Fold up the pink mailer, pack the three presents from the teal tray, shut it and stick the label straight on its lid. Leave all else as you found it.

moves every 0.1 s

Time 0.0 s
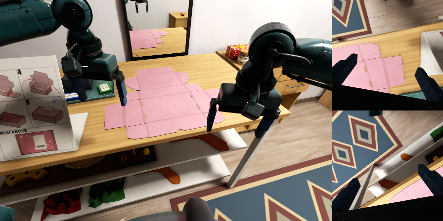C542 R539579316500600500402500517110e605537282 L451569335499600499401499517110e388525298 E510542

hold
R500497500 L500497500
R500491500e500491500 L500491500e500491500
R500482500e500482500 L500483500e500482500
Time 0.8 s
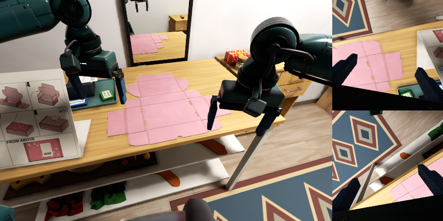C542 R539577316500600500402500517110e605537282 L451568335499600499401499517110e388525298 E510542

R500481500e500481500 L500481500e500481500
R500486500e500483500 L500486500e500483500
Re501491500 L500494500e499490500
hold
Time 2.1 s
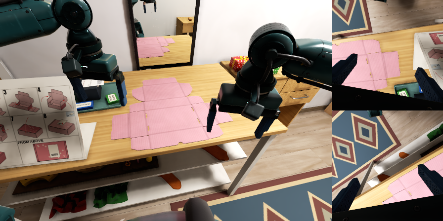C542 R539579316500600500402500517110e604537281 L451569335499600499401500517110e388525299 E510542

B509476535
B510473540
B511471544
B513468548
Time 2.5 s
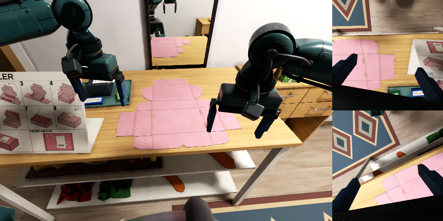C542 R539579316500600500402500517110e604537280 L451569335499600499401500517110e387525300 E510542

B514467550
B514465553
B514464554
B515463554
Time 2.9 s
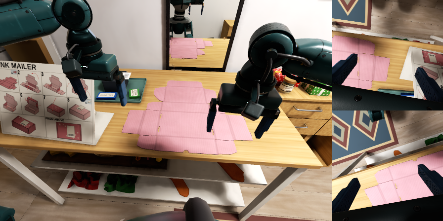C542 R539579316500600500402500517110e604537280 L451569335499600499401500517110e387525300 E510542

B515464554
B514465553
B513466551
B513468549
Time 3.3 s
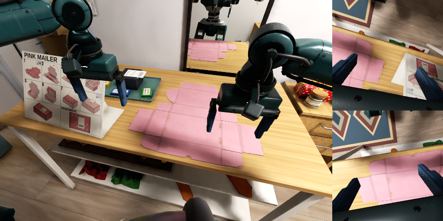C542 R539579316500600500402500517110e604537280 L451569335499600499401500517110e387525300 E510542

B512470546
B511473540
B509475536
B507479530
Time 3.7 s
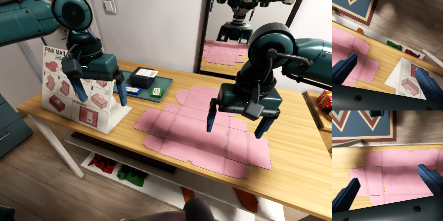C542 R539579316500600500402500517110e604537281 L451569335499600499401499517110e387525299 E510542

B506484524
B505488519
B503492513
hold
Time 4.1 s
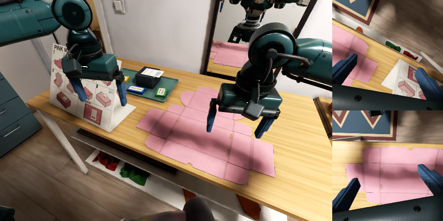C542 R539579316500600500402500517110e605537282 L451569335499600499401499517110e388525298 E510542

hold
hold
hold
hold
E496502
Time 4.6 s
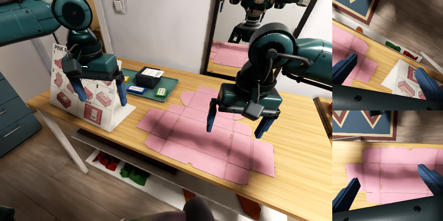C542 R539579316500600500402500517110e605537282 L451569335499600499401499517110e388525298 E510542

E480507
E463513
E458514
hold
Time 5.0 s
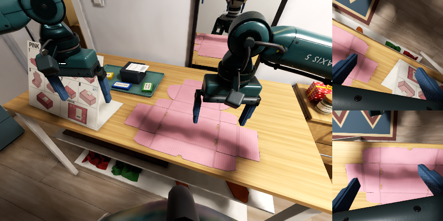C544 R528578321500600500400500505110e598536295 L439569330499600499400499505110e380524285 E503544

hold
hold
hold
hold
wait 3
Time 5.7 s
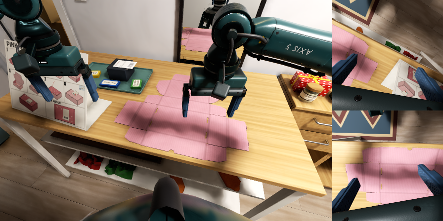C545 R524578323500600500400500500110e594536301 L434568327499600499400499500110e378524279 E500545

R498500499499501501500
R495501497498502503500
R492501494497504505500e501499499
R488501490495506507500e504500498
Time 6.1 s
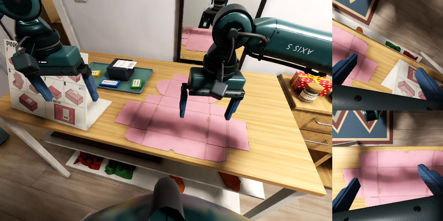C545 R521578321495600496400495505110e594536300 L434568327499600499400499500110e378524279 E500545

R484500488494508510500e503501498
R480499485492510512500e505500497
R477497482489512513500e505501497
R474494480486515515500e504502497
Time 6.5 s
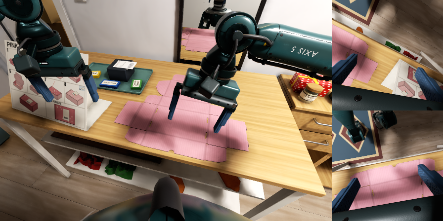C545 R512577314475596485405479524110e596536299 L434569327499600499400499500110e378524279 E500545

R471490479483517516500e506501496
R468485479480520517500e506501496
R467479480476522518500e505502496
R467473482472525518500e507503495
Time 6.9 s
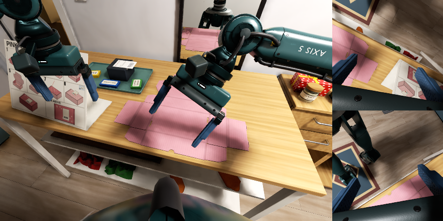C545 R498569305444577469426470560110e598537298 L434568327499600499400499500110e378524279 E500545

R468467485468527517500e508503494
R469462491465528517500e508502494 Le500501500
R472458500461529517500e509503493
R477455509456531516500e509503493 Le500500500
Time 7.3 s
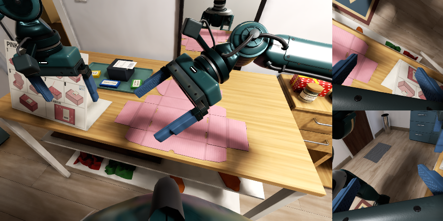C545 R485553303415541468465502594110e602538295 L434569327499600499400499500110e378524279 E500545

R482456518453531515500e509503493 Le500501500
R488459528450531515500e509504493 Le500502500
R495465538447531515500e509504492 Le500500500
R504473547444530515500e509503492 Le500500500
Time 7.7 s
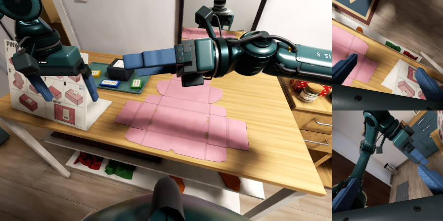C545 R481536317400504496500569573110e605538292 L434568327499600499400499500110e378524279 E500545

R512483553442530515500e509504492
R520495556441530515500
R527507556440531517500
R534520553440532518500
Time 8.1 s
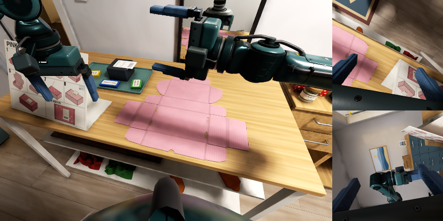C545 R491536341410499543493599490110e609539289 L434568327499600499400499500110e378524279 E500545

R539532546442532517500
R543542537444532517500e508501492
R545549525447533517500e507501493
R546554513450534515500e507501493
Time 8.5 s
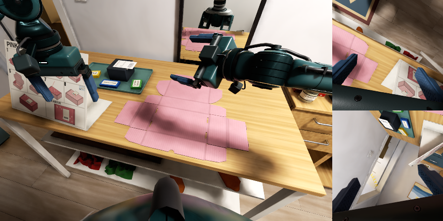C545 R510555355437529572450556434110e613540285 L434568327499600499400499500110e378524279 E500545

R546556502454534513500e506500493
R545555492457534511500e506499494
R544552482460534508500e506499494
R541546474463532505500e505499495
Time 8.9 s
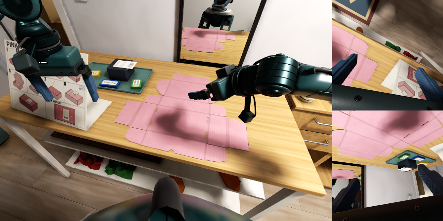C545 R530579349467568566413505451110e615540281 L434568327499600499400499500110e378524279 E500545

R537540469467530503500e504501495
R533533466471528501500e503501496
R530528464474526500500e504499495
R527521465477523498500
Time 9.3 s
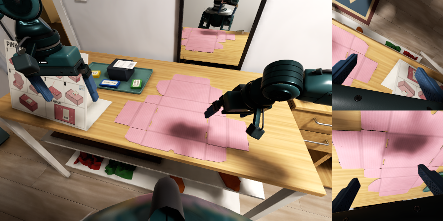C545 R544593334488591541401490493110e617540278 L434568327499600499400499500110e378524279 E500545

R523516468481520497500
R519512471483517496500
R515508475486514496500
R512505481490511497500
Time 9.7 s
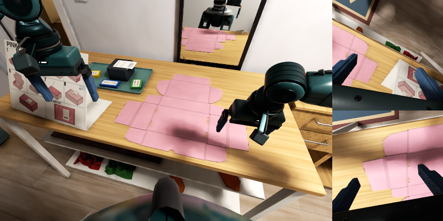C545 R552598322501598519402497520110e618540277 L434568327499600499400499500110e378524279 E500545

R509503486493507498500
R505502491495504498500
R502501496
hold
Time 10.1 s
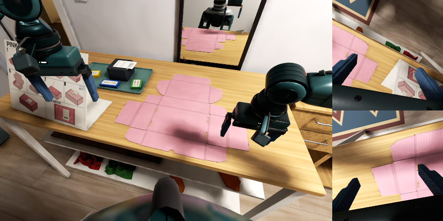C545 R554598318504599513403500525110e619540277 L434568327499600499400499500110e378524279 E500545

R500500500500500500500
hold
R499500500500500500483 L500500500500500500483
L511512506502503500500
R500500500500500500472 L529531516504508499470
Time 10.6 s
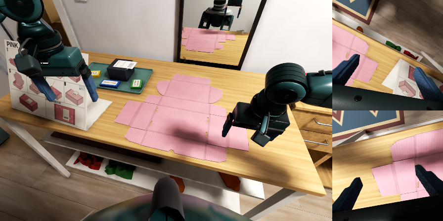C545 R554598318504599513403500525096e619540277 L436570328500600501400500502098e379525281 E500545

R500500501 L540543522506510499500
R500500501500500500473 L542545523506511499471
L543546523507512499500e527514528
L542545523507511498500e529515526
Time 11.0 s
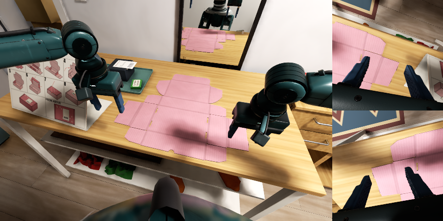C545 R554598318504599513403500525060e619540277 L454590338501600509402500518062e389531293 E500545

L532534517505508499500
L514515507
L503502502502501499500
hold
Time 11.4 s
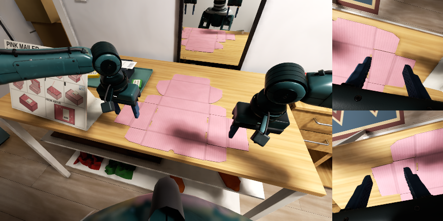C545 R554598318504599513403500525060e619540277 L462598342503599513403500525060e395534298 E500545

R500500500500500501483 L500500500500500500484
R505506515504500499500 L499506516504500499500
R513515538511500497473 L498515542511500497473
R517521553515500496500 L497521558514500496500
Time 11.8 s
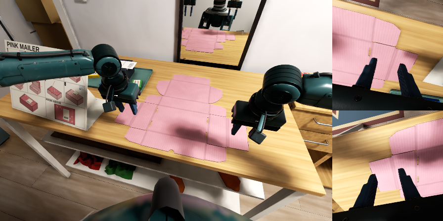C545 R556601326505598521403500525036e618542277 L462601351505598521403500525036e396537299 E500545

R519522556516500496474e495509506 L497522561515500496474e511514508
R519521556516500496500e495508507 L497520561517500496500
R519521556517500496481e493509509 L497520562517500495482
R518523554516501496500 L498522559516500495500
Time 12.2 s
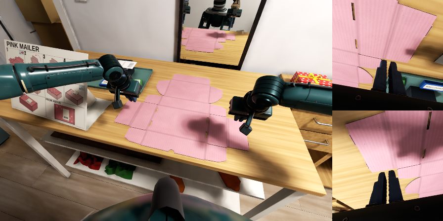C545 R565611351511589543403500525001e615546281 L460611378511590543403500525001e402544303 E500545

R516523550515500497500 L501523554516500496500
R513526542513500497500 L503525545514500497500
R510527532511500497500 L504526533511500497500e524520507
R506525520508500498500 L504525521508500498500
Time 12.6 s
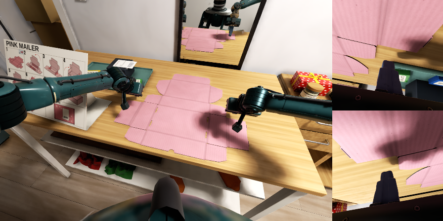C545 R571622369516579559403500526000e611553285 L461622397516579559403500526000e412554306 E500545

R502522509 L502522510
R500515503502500500500 L501514504502500499500
R500506501 L501506502
hold
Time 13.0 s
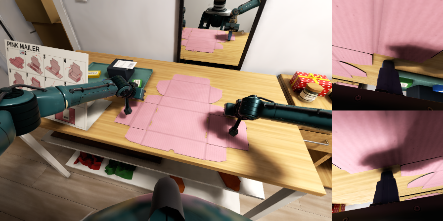C545 R571628372516576563403500526000e609557287 L462628400517576562403500526000e416559307 E500545

hold
R495504495 L503503492
R491503488 L506503482
R492502478 L510503473
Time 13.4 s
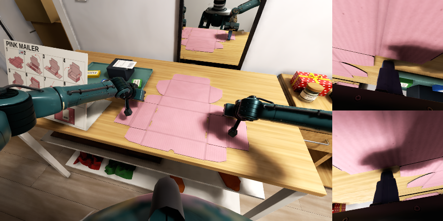C545 R570627370517576563403500526000e609557286 L462627397516576563403500525000e413558305 E500545

R498502471e511497488 L513503467
R509502468e516494482 L517503464
R516502467 L519503464
R520502467 L520503465
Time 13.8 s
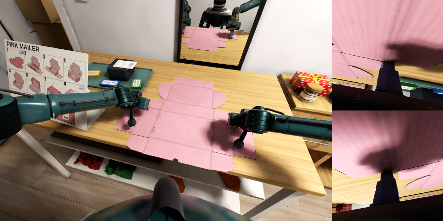C545 R572628357516576563403500525000e616555278 L469628383516576564403499525000e407559303 E500545

R519502470 L520503468498500500500e499502499
R512502481 L513502480
R505502493 L506502492
L502502498
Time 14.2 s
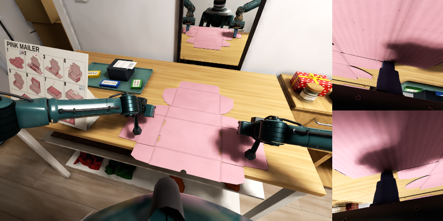C545 R578628349516576563403499525000e621554271 L474628375516576563403499525000e406560302 E500545

hold
R503502497 L503502497
R512502485 L512503484
R523503471 L523503470
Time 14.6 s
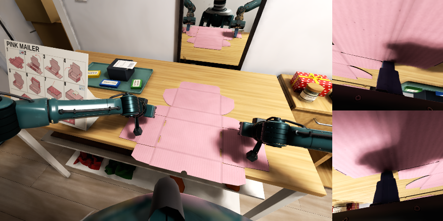C545 R579628346516576563403499525000e622553268 L476628373516576563403499525000e407560302 E500545

R529503464 L530503462
R529503464 L531503461e510507502
R527503468 L528503465e511505503
R525504471 L525503469e512506503
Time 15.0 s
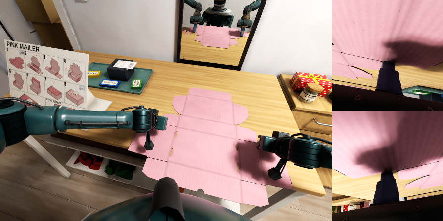C545 R591628332516576563403499525000e629549252 L487628358515576564403499524000e410563303 E500545

R522504474 L523503473
R519500479 L518500479
R515485490 L511485490
R509469501 L503469502
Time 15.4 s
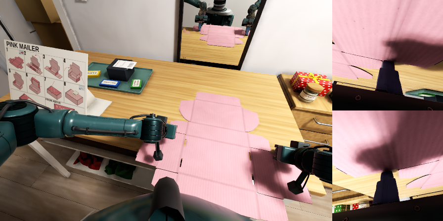C545 R598625324516576563403499525000e631544241 L494625350516576563403500525000e414564304 E500545

R504475504 L498474506
R501492502
hold
hold
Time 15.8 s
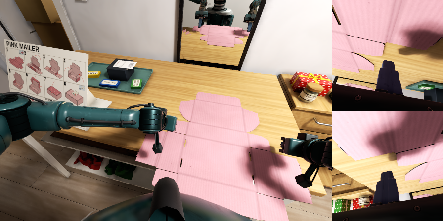C545 R599619325516577562403500526000e631542238 L494619351516577562403500525000e413561304 E500545

hold
B498496500
B495489500
R501500500 B492481500
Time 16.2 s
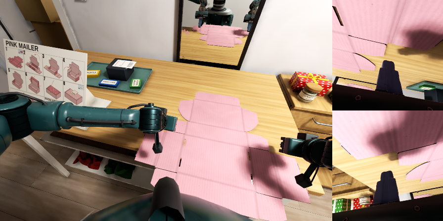C545 R600619325516577562403500526000e631542238 L494619351516577562403500525000e413561304 E500545

B490474501
B488470501
B487469501
B488470501
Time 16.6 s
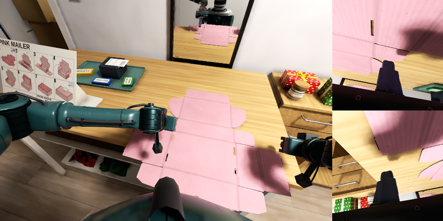C545 R599619325516577562403500526000e631542238 L494619351516577562403500525000e413561304 E500545

B489473501
B491479500
B494485500
B497493500
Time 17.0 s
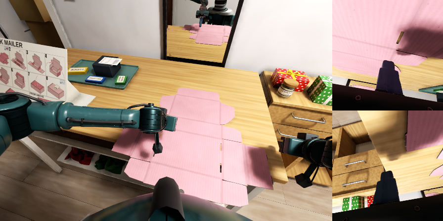C545 R599619325516577562403500526000e631542238 L494619351516576562403500525000e413561305 E500545

hold
hold
hold
hold
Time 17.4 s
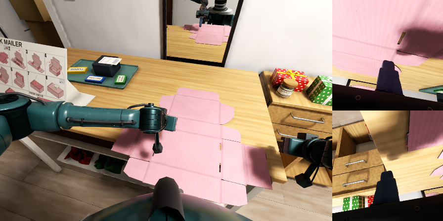C545 R600619325516577562403500526000e631542238 L494619351516576562403500525000e413561304 E500545

hold
hold
R497501506496510513500 L498498472499500500540
R493502512493521526500 L497497445498500500540e492505495
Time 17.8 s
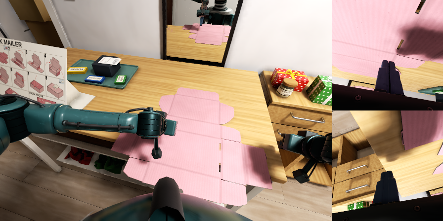C545 R599619327512581558407488536000e631542239 L494618343516577561403500525005e412562304 E500545

R490501515492524530500 L500499438498499500540e499508497
R490501515491524531500 L506504442497499501540e509513499
R490501515491524531500 L516511450498500501540e522519501
R490499516492524531500 L522516459500500500540e530522501
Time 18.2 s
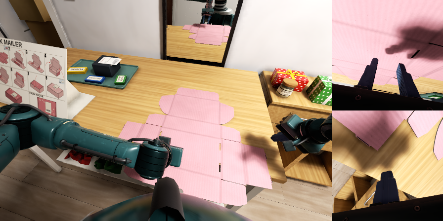C545 R594620334491588546441458569000e630544245 L498621320515579560403500525041e415567303 E500545

R489499516491525531500 L520518470500500500534
R489499516491524531500 L513518482
R489499516492524531500 L506518492
R490498517492525531500 L502516498
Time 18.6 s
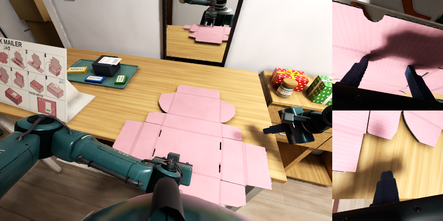C545 R590619341466584543494453588000e629545250 L503628313515578560403500525070e424575302 E500545

R490497517491524531500 L500510500
R490497517491524531500
R491496518492524530500
R491497519492524530500
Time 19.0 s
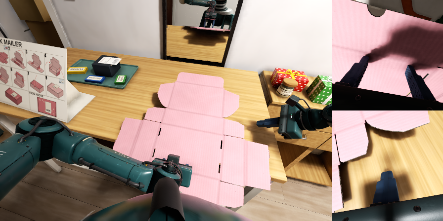C545 R586617349447569549545474585000e628549254 L503630313515579560403500525070e424576302 E500545

R491499520493521530500
R491502522495516528500
R490510525500504522500
R489518528505493517500e476545529
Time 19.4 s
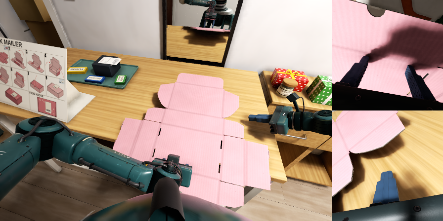C545 R581620360432549555562499578000e624558261 L503630313515579560403500525070e424576302 E500545

R484517525507489514500e469549529
R474509519506490510500e470539524
R466500516506492508500e473528520
R465496515506492508500e472524519
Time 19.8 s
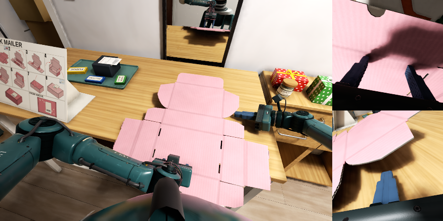C545 R569623368418531547550500587000e611576272 L503630313515579560403500525070e424576302 E500545

R473496511504494507500e477518516 L502496501501500499500
R487498505 L507485504505500498500
R497499501501500501500 L515479510509500497510e514493506
L525483519510500498500
